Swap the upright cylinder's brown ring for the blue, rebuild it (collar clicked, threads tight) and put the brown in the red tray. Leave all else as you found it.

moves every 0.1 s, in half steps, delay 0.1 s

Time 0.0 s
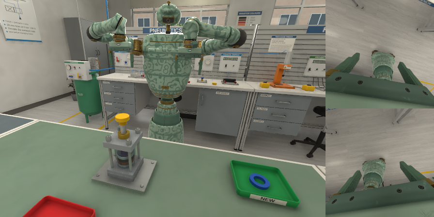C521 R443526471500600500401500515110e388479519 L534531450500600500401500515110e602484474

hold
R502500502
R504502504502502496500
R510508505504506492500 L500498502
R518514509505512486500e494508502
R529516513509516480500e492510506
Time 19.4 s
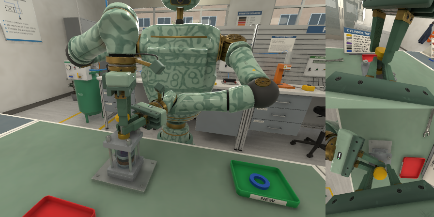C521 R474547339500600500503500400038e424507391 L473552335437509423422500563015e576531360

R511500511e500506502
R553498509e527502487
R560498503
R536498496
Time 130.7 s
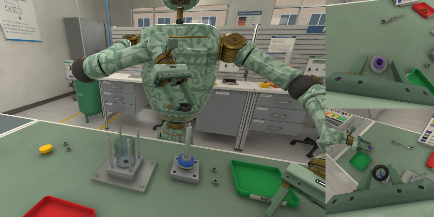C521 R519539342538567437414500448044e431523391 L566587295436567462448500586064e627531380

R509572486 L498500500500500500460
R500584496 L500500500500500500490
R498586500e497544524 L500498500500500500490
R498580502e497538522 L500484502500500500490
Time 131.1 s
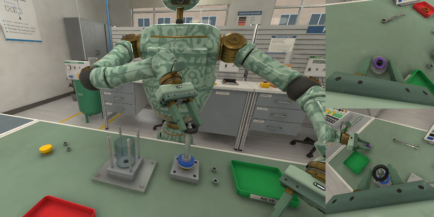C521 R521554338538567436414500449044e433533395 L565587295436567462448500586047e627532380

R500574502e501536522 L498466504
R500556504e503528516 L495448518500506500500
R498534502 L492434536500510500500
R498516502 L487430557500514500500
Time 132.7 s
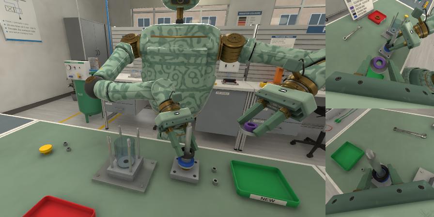C521 R521570338538567436414500449044e433539399 L555547332427567485480500598047e645510392

L500498500500502500500
hold
hold
R500504500
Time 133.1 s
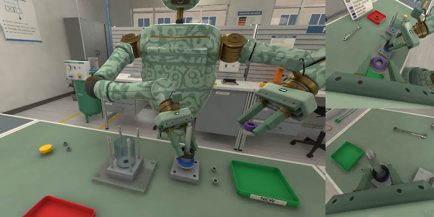C521 R521570338538567436414500449044e433539399 L555547332427567486481500598047e644510392

R500510500
R500514500
R500512502
hold
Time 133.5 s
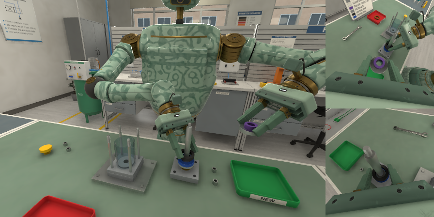C521 R521572338538567436414500449044e433540400 L555547332427567486481500598047e644510392

hold
R500498500
hold
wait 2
R500506502 L487486513
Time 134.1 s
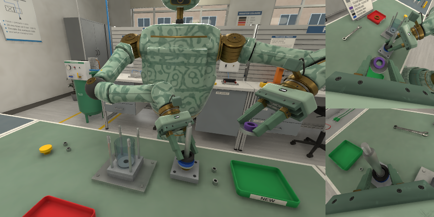C521 R522573338538567436414500449044e433540400 L555547332427567486481500598047e644510392

R500512502500500500520 L469472526
L452458538
L442452547
R500500500 L454460538
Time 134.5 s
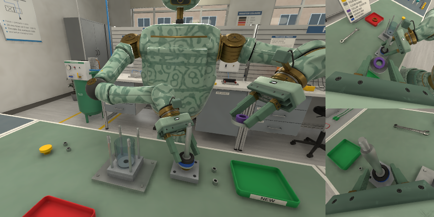C521 R522574338538567436414500449064e433541400 L547540338427567486481500598047e643510390

R498500502 L469472526
R493492514 L485486513
R485482527
R476466541502500502500
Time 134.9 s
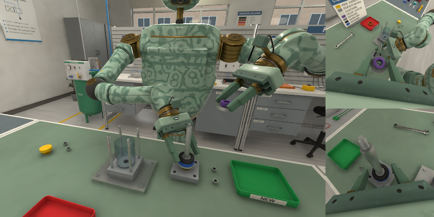C521 R520573340538567436414500449064e431541401 L541535342427567486481500598047e642510388

R471450552508500504506
R471432554514500507500e471454485
R472420549519500511500e481434471
R474414547521500513500e488420465
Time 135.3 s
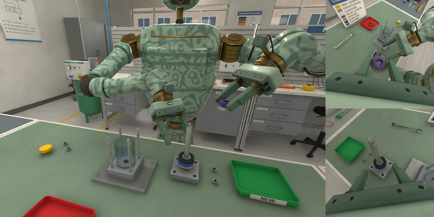C521 R514562350536573441414500449070e425532399 L541535342427567486481500598047e642510388

R474414545521500513500
R476418543521502511500
R478428539519502511500
R485446527514500509500
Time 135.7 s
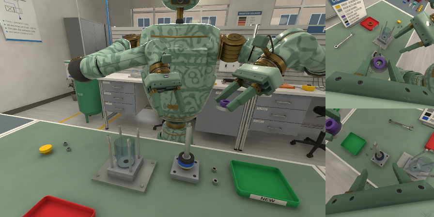C521 R509544360529583452414500449070e423514393 L541535342427567486481500598047e642510388

R491466516508500506500
R494484508504500502500
R498494504
hold
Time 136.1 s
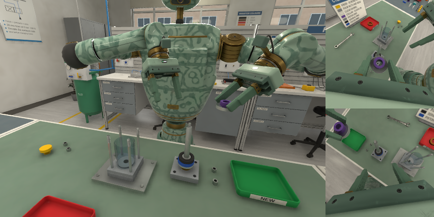C521 R507538363526586457414500449070e422508392 L541535342427567486481500598047e642510388

hold
hold
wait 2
L480502499
L456506494e472512465
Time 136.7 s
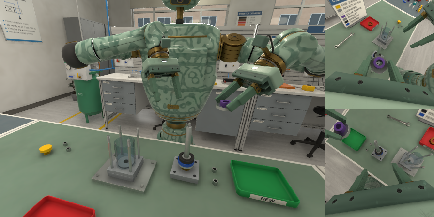C521 R507538363526586457414500449070e422508392 L540536342427567486481500598047e641511386

L425510488
L407514485
L413526486
L435538491
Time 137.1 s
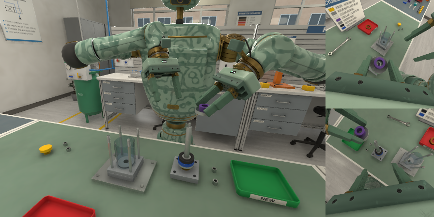C521 R507538363526586457414500449070e422508392 L522540339427567486481500598047e627516374

L466540496
L490534498
L500520502
hold
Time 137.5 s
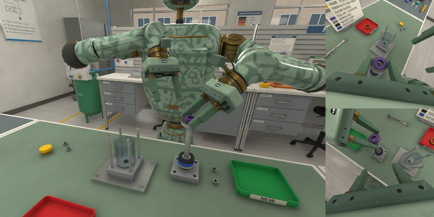C521 R507538363526586457414500449070e422508392 L518547338427567486481500598047e624521372

hold
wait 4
L500504500
L498508500
L498508502
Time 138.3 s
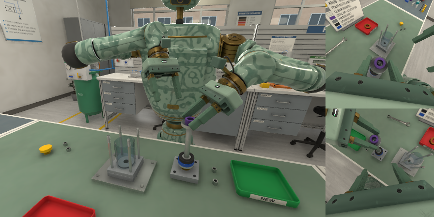C521 R507538363526586457414500449070e422508392 L518548338427567486481500598047e624521372

L500508502
hold
hold
hold
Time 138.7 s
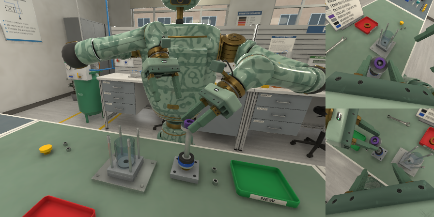C521 R507538363526586457414500449070e422508392 L518549338427567486481500598047e624522373

L500510500
L500522500
L500532502
L500540502
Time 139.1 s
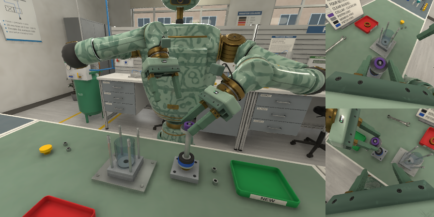C521 R507538363526586457414500449070e422508392 L518552338427567486481500598047e624524374

L500556500500498500500
L500570502
L500566502
L500554502
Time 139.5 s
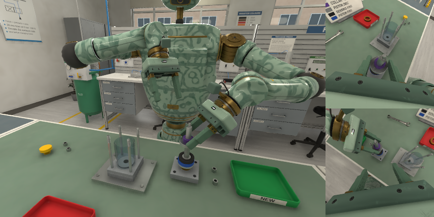C521 R507538363526586457414500449070e422508392 L518566338427567486481500598047e623530376

L500536502
L500522502
L500508500
L500502500
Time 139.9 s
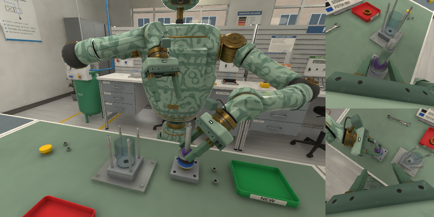C521 R507538363526586457414500449070e422508392 L518573338427567486481500598047e622533377

hold
hold
L500500500500500500510
L500500500500500500509
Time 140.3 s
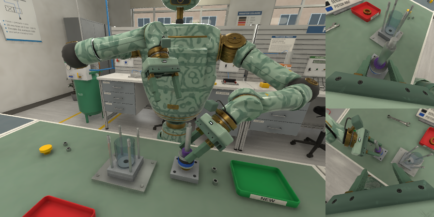C521 R507538363526586457414500449070e422508392 L518573338427567486481500598057e622533377

hold
hold
L500492502
L502482502
L502480500
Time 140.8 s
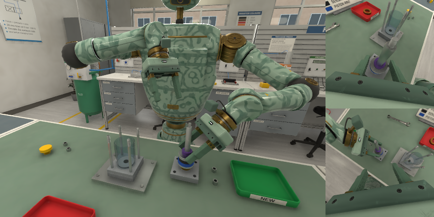C521 R507538363526586457414500449070e422508392 L518572338427567486481500598056e623532377

hold
hold
hold
L500498502500500500460
L500498502500500500460
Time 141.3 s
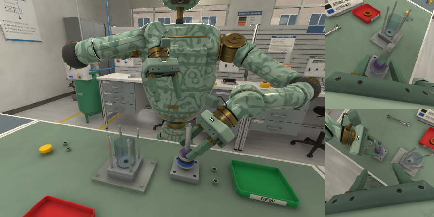C521 R507538363526586457414500449070e422508392 L518570338427567486480500598056e623531377

L500500500500500500460
L500500500500500500472
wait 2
L500504502
L500510502
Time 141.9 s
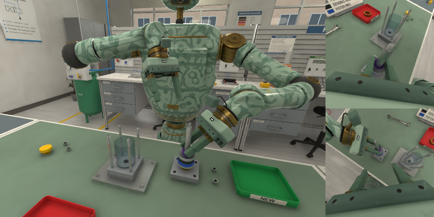C521 R507538363526586457414500449070e422508392 L518570338427567486480500598028e623531377

L500516502
L500522500
L500526500
hold
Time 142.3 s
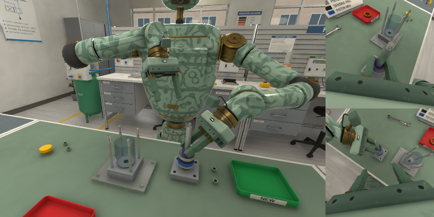C521 R507538363526586457414500449070e422508392 L518570338426566485480500598028e623532377

L500520500
L500510500
L500500500
L500492500
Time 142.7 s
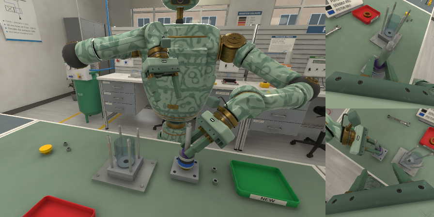C521 R507538363526586457414500449070e422508392 L518570338426566485481500598028e623532377

L500488502
L500488502
hold
hold
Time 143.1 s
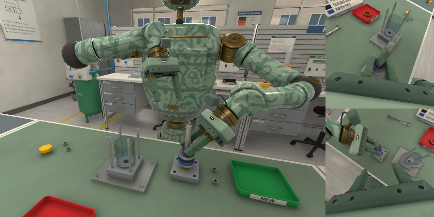C521 R507538363526586457414500449070e422508392 L518569338427567486481500598028e623531377

hold
L500496502
hold
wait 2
R504502496504504502470 L500504500
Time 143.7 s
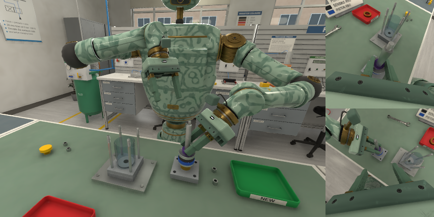C521 R507538363526586457414500449070e422508392 L518569338427567486480500598028e623531377

R507502488508508504500 L500510500500500500522
R513504475514512507500 L502508502
R516506465518518509500 L502504502
R520508461523522511500
